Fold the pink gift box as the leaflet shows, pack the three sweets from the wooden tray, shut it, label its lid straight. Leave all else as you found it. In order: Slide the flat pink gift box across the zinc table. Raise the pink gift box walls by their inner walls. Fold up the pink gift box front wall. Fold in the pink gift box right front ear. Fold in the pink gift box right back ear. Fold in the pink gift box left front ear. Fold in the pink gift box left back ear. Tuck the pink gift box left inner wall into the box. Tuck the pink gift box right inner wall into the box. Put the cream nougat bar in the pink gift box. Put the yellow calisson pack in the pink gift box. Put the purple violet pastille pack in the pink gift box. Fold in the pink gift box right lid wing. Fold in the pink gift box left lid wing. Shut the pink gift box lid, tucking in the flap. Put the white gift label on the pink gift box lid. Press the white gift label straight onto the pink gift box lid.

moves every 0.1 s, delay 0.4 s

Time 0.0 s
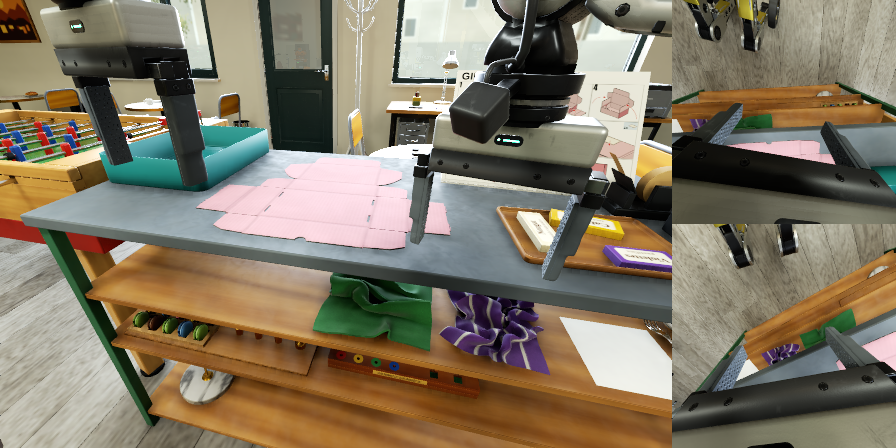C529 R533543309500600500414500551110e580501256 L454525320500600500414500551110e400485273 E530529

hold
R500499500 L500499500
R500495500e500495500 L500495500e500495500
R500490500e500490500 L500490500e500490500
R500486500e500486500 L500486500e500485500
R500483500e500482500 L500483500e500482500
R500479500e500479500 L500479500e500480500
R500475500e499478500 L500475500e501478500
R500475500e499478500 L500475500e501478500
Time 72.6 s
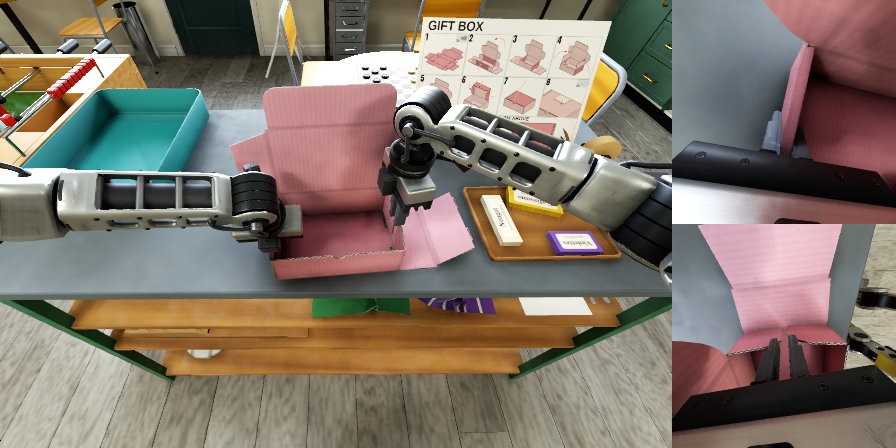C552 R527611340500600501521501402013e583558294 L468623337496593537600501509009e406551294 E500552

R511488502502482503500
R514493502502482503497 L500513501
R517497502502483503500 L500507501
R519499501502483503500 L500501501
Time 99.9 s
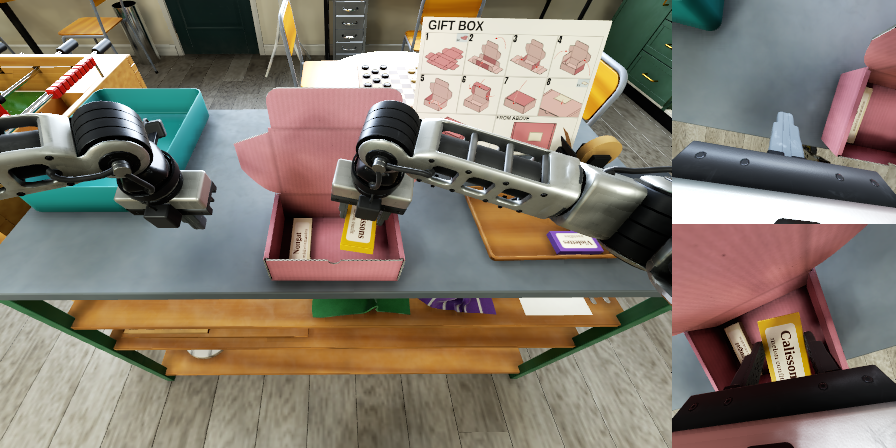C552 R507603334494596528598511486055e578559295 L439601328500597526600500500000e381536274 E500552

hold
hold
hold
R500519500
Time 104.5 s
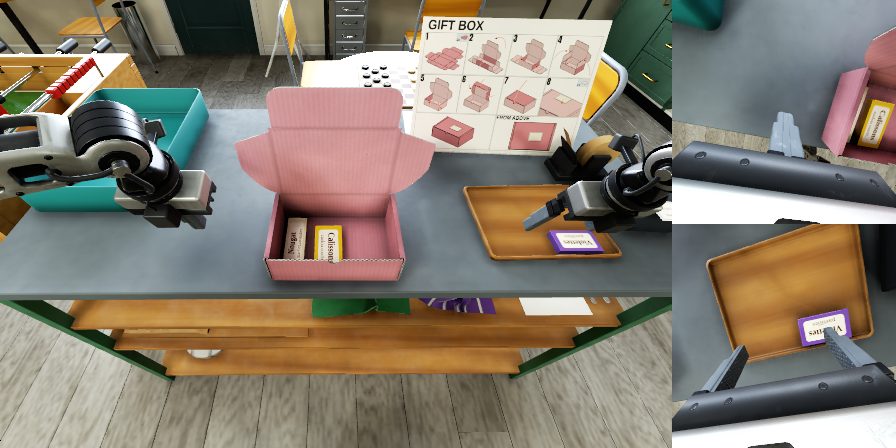C552 R604610334499595531600501500106e624540251 L439600328500597526600500500000e381536274 E500552

hold
hold
R499509500
R500517500
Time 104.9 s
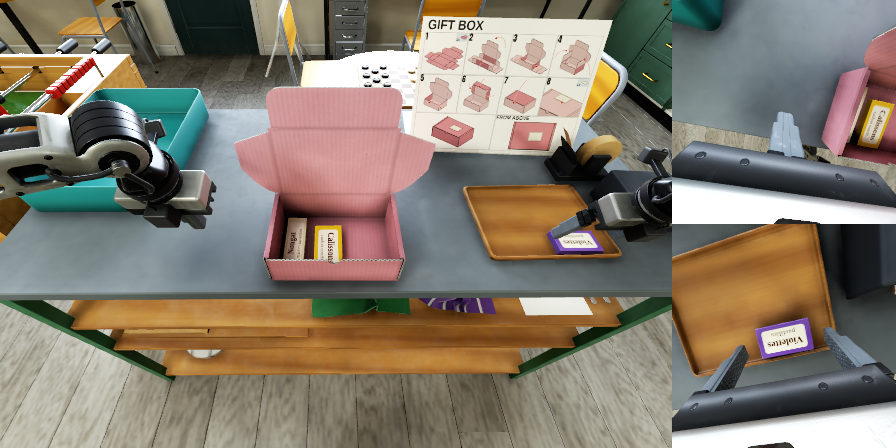C552 R619616334500595531600500500106e624540249 L439600328500597526600500500000e380536274 E500552

R500519500e498503505
R500516500
R500509500
R500504499
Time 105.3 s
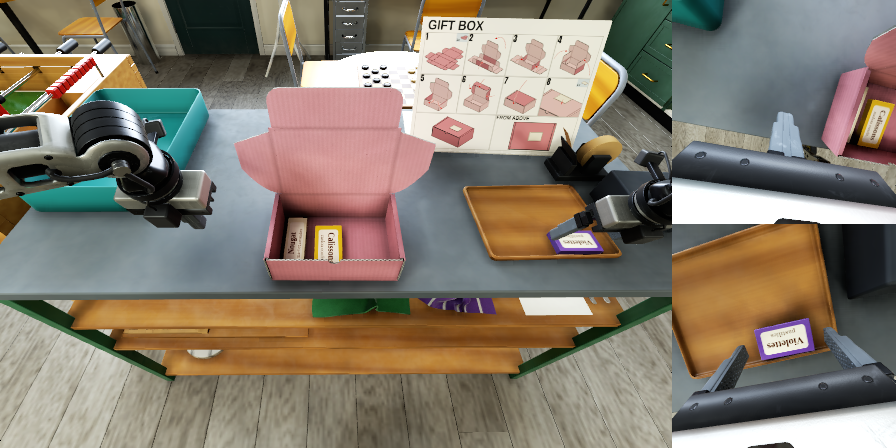C552 R618618334501595531600500500106e624541250 L439600328500597526600500500000e381536274 E500552

hold
hold
R500500500500500500460
R500500500500501500460
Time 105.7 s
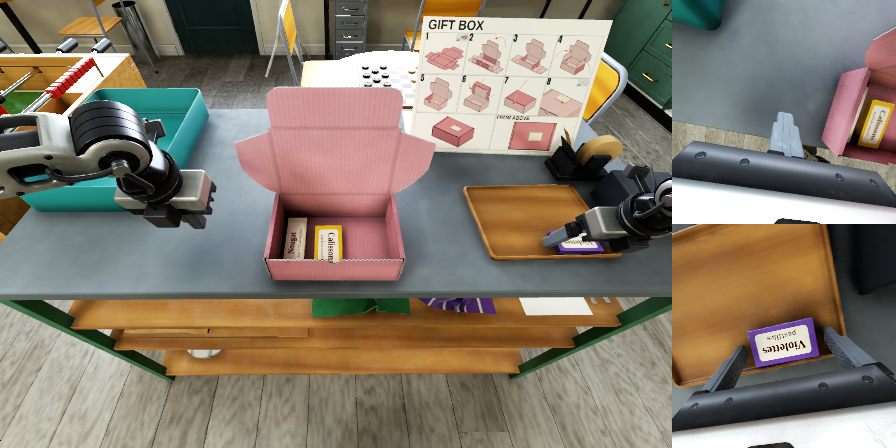C552 R619624334501595531600500500106e624542251 L439600328500597526600500500000e381536274 E500552

R500500500500501500460
R500500500500500500490
R500497500500500500490
R500484500500500500490
R500472500
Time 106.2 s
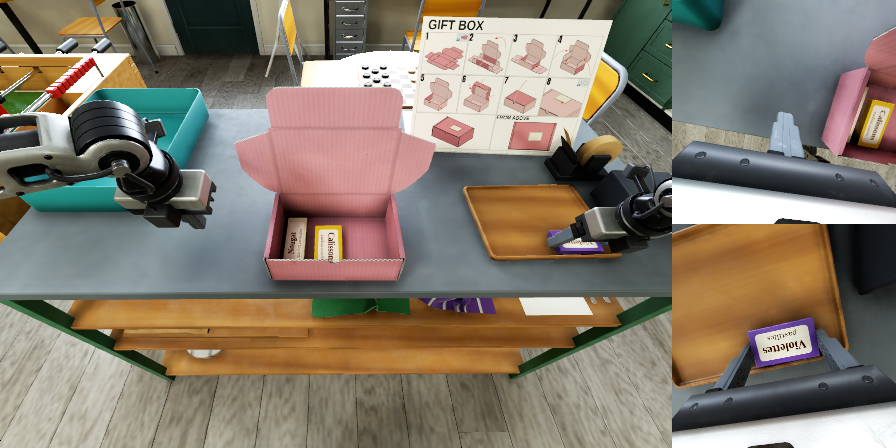C552 R618624334501595531600499499084e623542251 L439600328500597526600500500000e381536274 E500552

R500479500
R500492500
hold
hold
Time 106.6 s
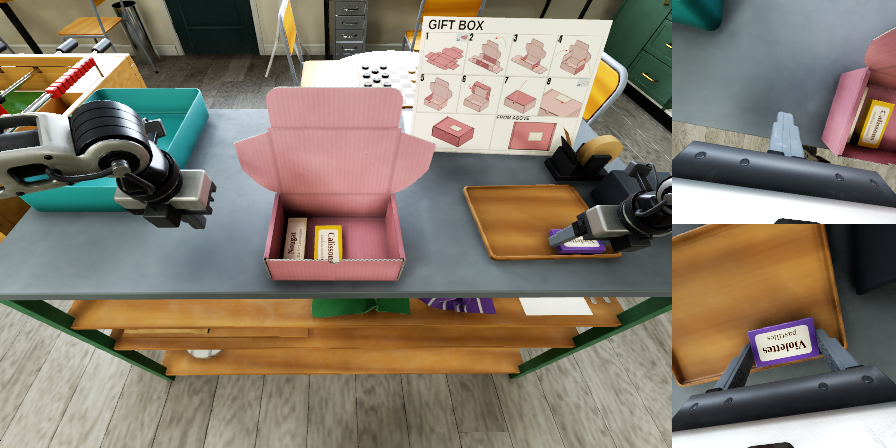C552 R618621334501595531600499499084e624541251 L439600328500597526600500500000e381536274 E500552

hold
hold
R484492500499507501500
R467483499498514502500
